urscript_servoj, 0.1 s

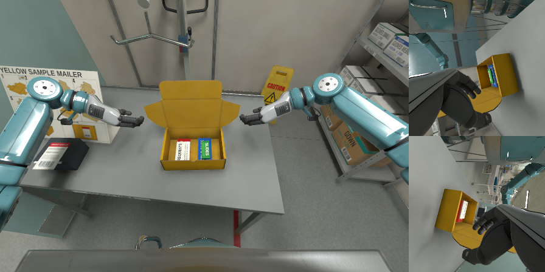R joints 54 47 -52 86 115 -63 -129, 525 -165 1046, 60 48 -64, -63 78 -1, 46, tips 15 16 124, 22 77 126, 4 77 125. L joints 37 41 -16 83 100 -85 -130, 515 249 1046, 62 -45 -65, 60 80 1, 46, tips 15 -16 125, 21 -77 126, 4 -77 126. Torso joints 403. Base. Head 0 52. Camera 114 0 1452, 62 0 -79, 0 -100 0
servoj([0.9451, 0.8149, -0.9034, 1.4933, 2.0042, -1.1019, -2.2561]) # right
rq_move(133) # right
set_thumb([0.015, 0.016, 0.124]) # right
set_index([0.022, 0.077, 0.126]) # right
set_middle([0.004, 0.077, 0.125]) # right
servoj([0.6418, 0.7127, -0.2833, 1.4508, 1.7480, -1.4864, -2.2692]) # left
rq_move(134) # left
set_thumb([0.015, -0.016, 0.125]) # left
set_index([0.021, -0.077, 0.126]) # left
set_middle([0.004, -0.077, 0.126]) # left
set_torso([0.403])
set_base([0.000, 0.000, 0.0000])
set_head([-0.0009, 0.9087])

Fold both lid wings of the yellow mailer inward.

servoj([0.9933, 0.7173, -0.9259, 1.4143, 1.9623, -1.1026, -2.2309]) # right
rq_move(149) # right
set_thumb([0.015, 0.020, 0.124]) # right
set_index([0.022, 0.074, 0.126]) # right
set_middle([0.004, 0.075, 0.125]) # right
servoj([0.7251, 0.6362, -0.3406, 1.3739, 1.7015, -1.4818, -2.2664]) # left
rq_move(149) # left
set_thumb([0.015, -0.020, 0.124]) # left
set_index([0.021, -0.074, 0.126]) # left
set_middle([0.004, -0.074, 0.125]) # left
